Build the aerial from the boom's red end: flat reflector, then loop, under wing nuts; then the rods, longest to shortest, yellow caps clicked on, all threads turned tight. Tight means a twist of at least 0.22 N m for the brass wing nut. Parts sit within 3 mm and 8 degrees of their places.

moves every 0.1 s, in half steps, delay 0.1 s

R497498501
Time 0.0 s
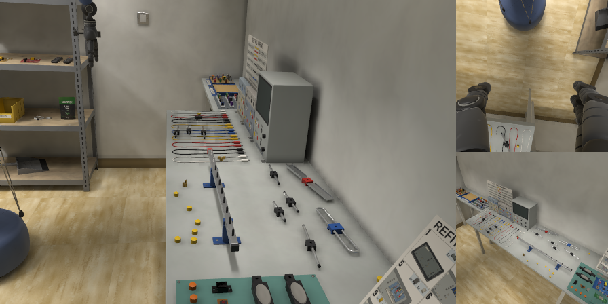C521 R326595808500600501478499598152t500408677i515590678m485590678e328474704

R497494501
R497484501e501490503
R497470503e501474503
R495456502e501464503
R496448500e500460500
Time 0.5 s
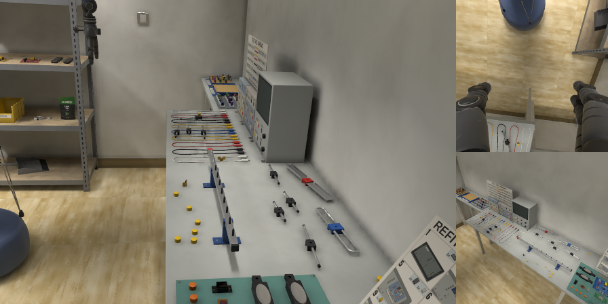C521 R326590808500600501478499598152t500408677i515590678m485590678e328471704

R497450501e500460500
R497456501e502464501
R497458501e501464503
R497458503e501464503
R497460503e501466503
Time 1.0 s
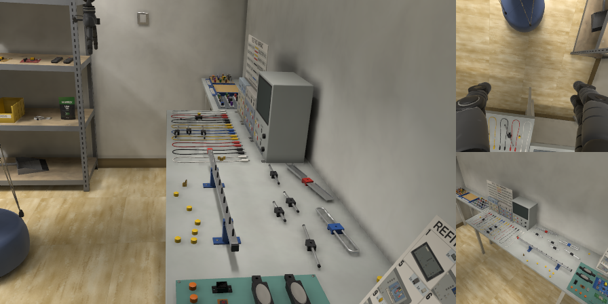C521 R326577808500600501478499598152t500408677i515590678m485590678e328459704

R497460501e502468501
R497460501e502468501
R497462501e501466503
R497462503e501466503
R497464503e503468503
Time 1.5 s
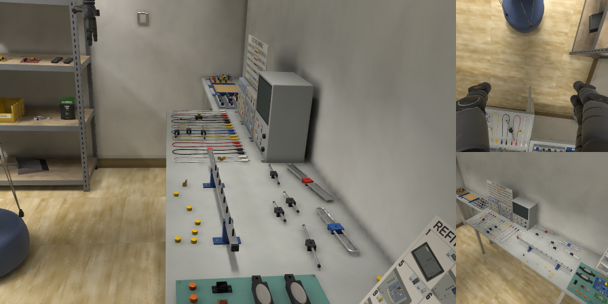C521 R326567808500600501478499598152t500408677i515590678m485590678e328448704

R497474501e505476504
R497488501
hold
hold
hold
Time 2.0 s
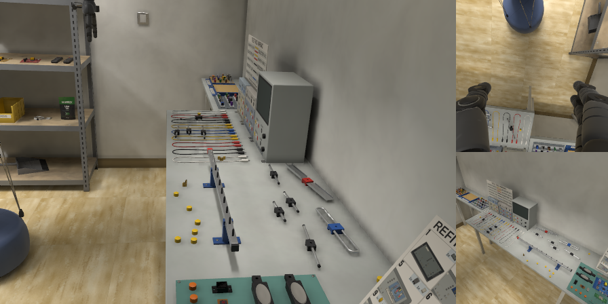C521 R326563808500600501478499598152t500408677i515590678m485590678e329442704

hold
hold
B502498501
B505494503
B509489506
B513484509
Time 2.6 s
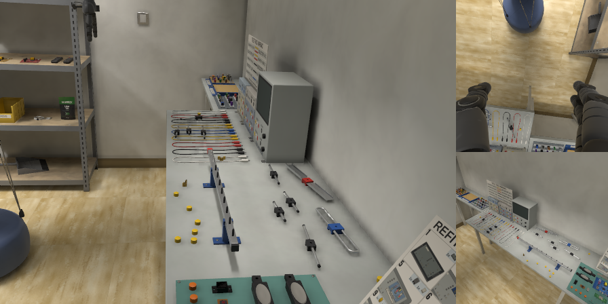C521 R327562808500600501478500598152t500408677i515590678m485590678e330442704

B517479511
B521475513
B525471515
B528467517
B531464519
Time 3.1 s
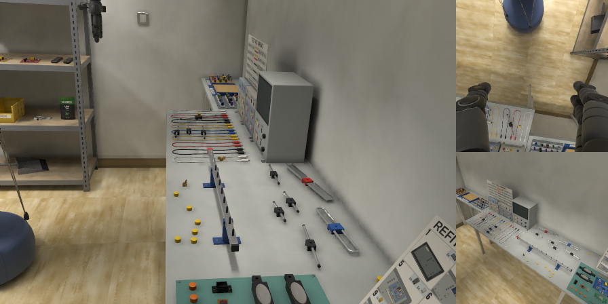C521 R336563805500600501473500596152t500408677i515590678m485590678e344442702

B534460521
B537457523
B539454524
B541452525
B544449527
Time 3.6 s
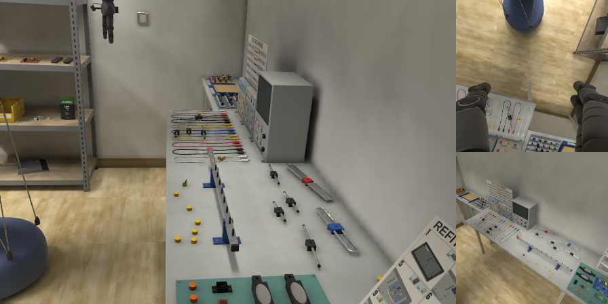C521 R354563801500600501466500594152t500408677i515590678m485590678e370442699

B545448528
B546447528
B546447528
B547446529
B547446529
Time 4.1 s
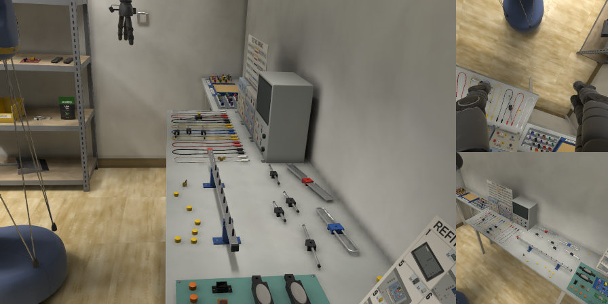C521 R377562799500600501456499590152t500408677i515590678m485590678e404442699

B547446528
B546447528
B545448528
B544449527
B542451525
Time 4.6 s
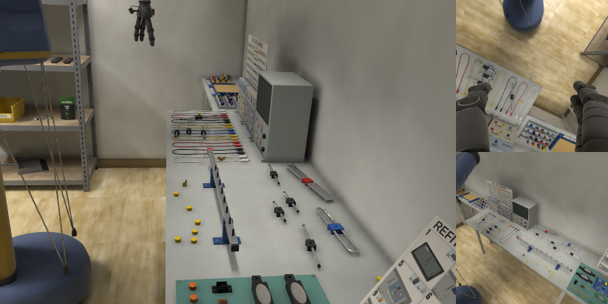C521 R401562799500600501446499584152t500408677i515590678m485590678e438442703

B540453525
B536458523
B534460521
B532463519
B529467518
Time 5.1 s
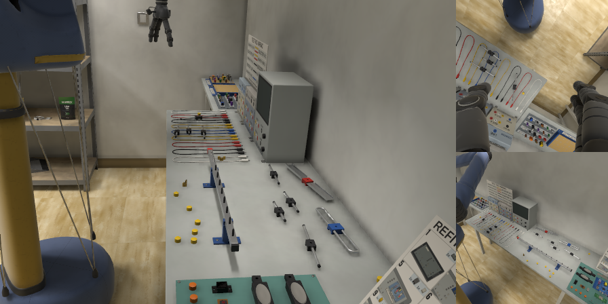C521 R420563801500600501439499579152t500408677i515590678m485590678e466442708

B525471516
B521475513
B517479510
B513484508
B510488507
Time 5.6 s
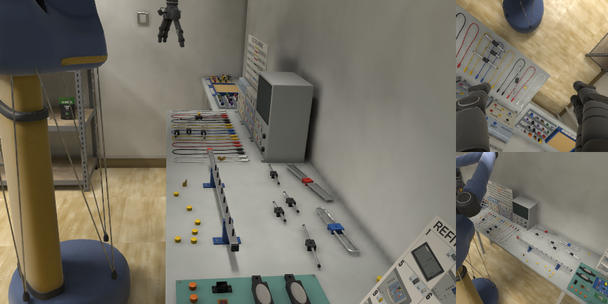C521 R433563803500600501434499575152t500408677i515590678m485590678e484442713

B506493504
hold
hold
hold
hold
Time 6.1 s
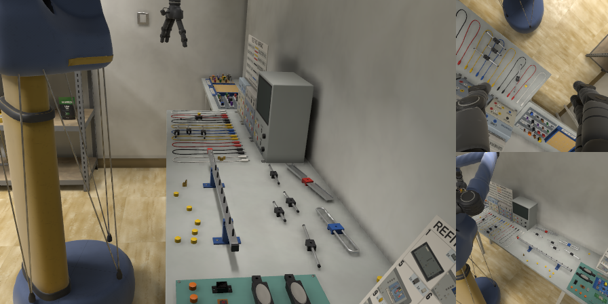C521 R435562804500600501433499574152t500408677i515590678m485590678e488442715

hold
hold
hold
hold
hold
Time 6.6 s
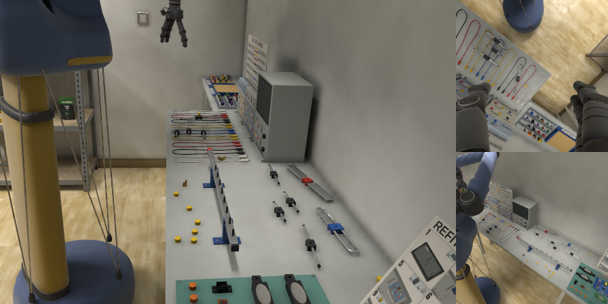C521 R435563804500600501433499575152t500408677i515590678m485590678e488442714

hold
hold
hold
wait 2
R499490491500502500500t500501500i500499500m500499500
R505482483500504500500t500510500i500490500m500490500
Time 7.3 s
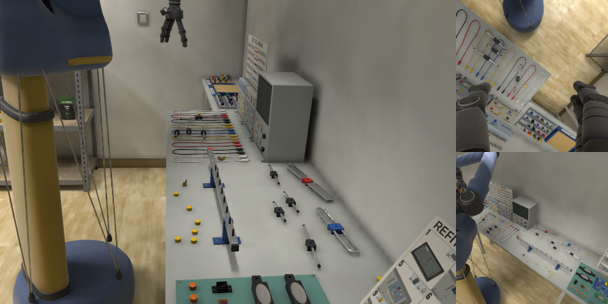C521 R435562804500600501433499574152t500408677i515590678m485590678e488442714

R513476469498508499500t500512500i500488500m500488500
R522478453498512499500t500510499i500489499m500489499
R530492437500514500500t500508499i500490499m500490499
R540506424498518499500t500507500i500489500m500489500e548506435
R544520414498520499500t500506500i500488500m500488500e550512430
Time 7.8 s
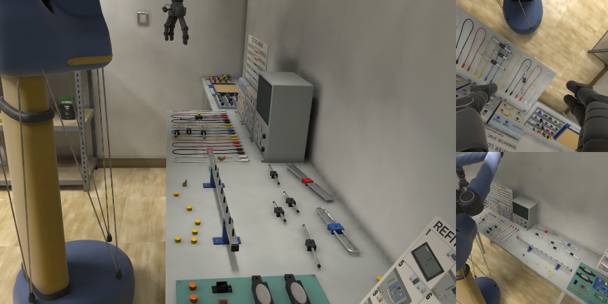C521 R440559793500600501440500580129t500422677i515575678m485575678e495440704

R545528411498522499500t500506500i500488500m500488500e553520423
R547532407497524501500t500507500i500488500m500488500e554526416
R547532407498524499500t500508500i500488500m500488500e549526417
R547532407498522499500t500509500i500488500m500488500e549530412
R547532407498522499500t500509500i500488500m500488500e546532409
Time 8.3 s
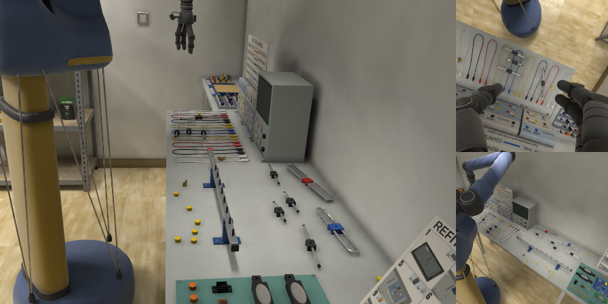C521 R454566768500600500459500591100t500433677i515556678m485556678e509445682

R547532407500522500500t500509500i500488500m500488500e540528404
R546532409500522500500t500509500i500488500m500488500
R547532407498524499500t500509500i500488500m500488500
R547532407498524499500t500511500i500489500m500489500
R547532407498522499500t500512500i500495500m500495500e524532395
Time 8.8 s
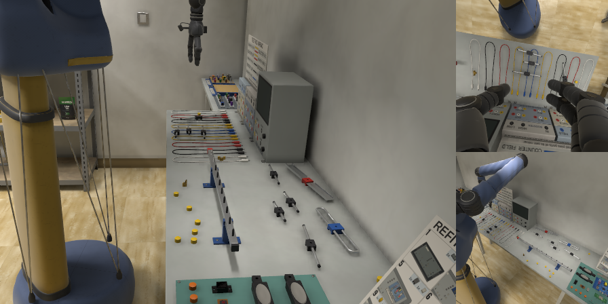C521 R469576742500600500480500598068t500447677i515538678m485538678e520453655

R547532407498522499500t500512500i500496500m500496500e516524394
R546530409498522499500t500512500
R547532407498524499500t500502500i500497500m500497500
R547532407498524499500t500509498i500491498m500491498e504536385
R549532408500522500500t500502500i500499500m500499500e495534386
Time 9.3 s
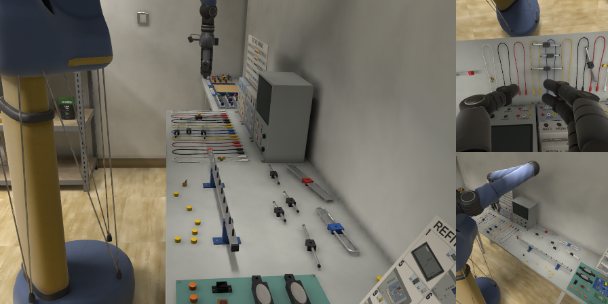C521 R483586716500600500502500600044t500464677i515531678m485531678e524462624

R547532407499522497500t500510498i500495499m500495499e491534384
R547532407499522497500t500501501i500504501m500504501e485538384
R546530409498522499500e480538386
R546530409498524499500t500498501e475536388
R546532409499524497500e469536390
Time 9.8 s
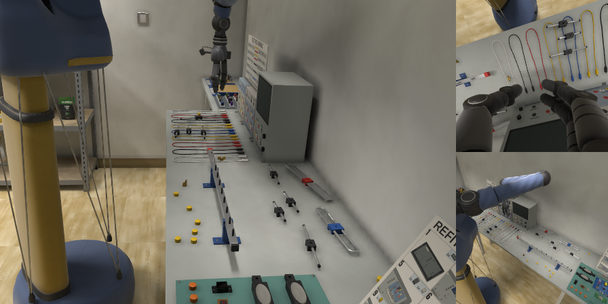C521 R497595689499600500523500597036t500469677i515528678m485528678e521471592

R546532409501522498500e462540393
R547532407500522500500e457536394
R549530408498522499500
R549532408498524499500
R546532409499524497500
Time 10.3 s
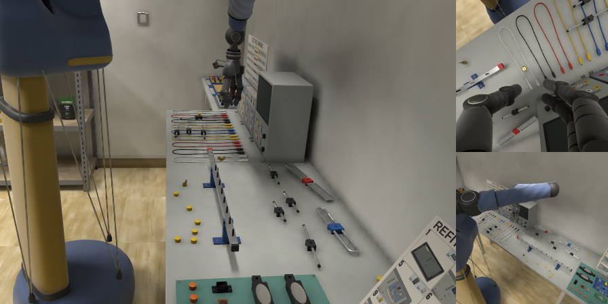C521 R513606661499600500546500589038t500469677i515530678m485530678e508483558

R548530409499522497500
R548530414499522497500
R552532420498522499500
R558530429498524499500
R567530437499524497500
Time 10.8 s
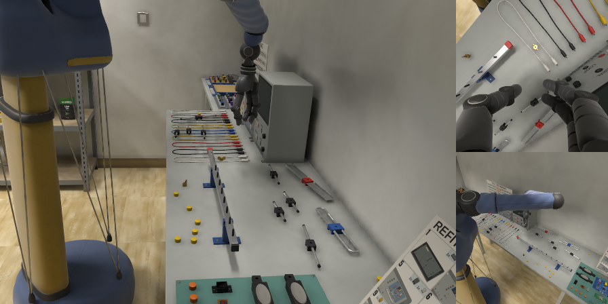C521 R526615639499600500563501578038t500469677i515530678m485530678e498489543

R575532444499524497500e492504488
R581532449501526498500e504500502
R584532453499528497500e510500508
R583534452499528497500e515502515
R584534453499526497500e518500525
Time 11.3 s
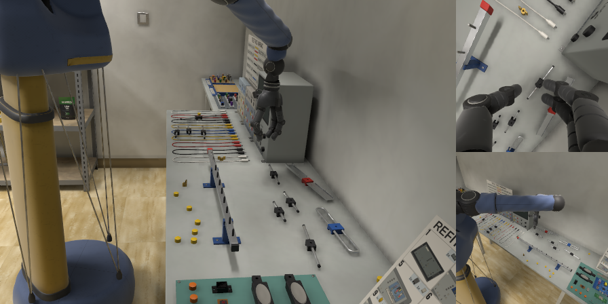C521 R547625623499600500580501560038t500469677i515530678m485530678e496491541

R584538453499526497500e525500534
R581546455499526497500e530502543
R570560462501522498500e535508551
R553568470502516496500
R534560480500510496500
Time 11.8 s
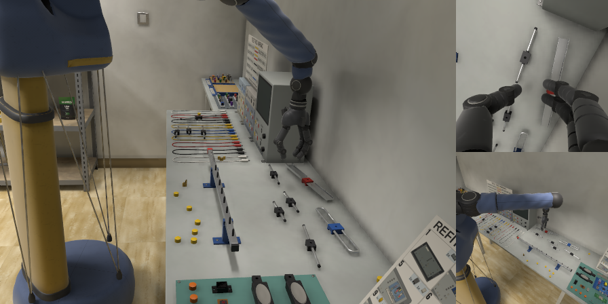C521 R571639610498600500592502539038t500469677i515530678m485530678e503491550

R518542488499506497500e516530528
R505520498
hold
hold
hold
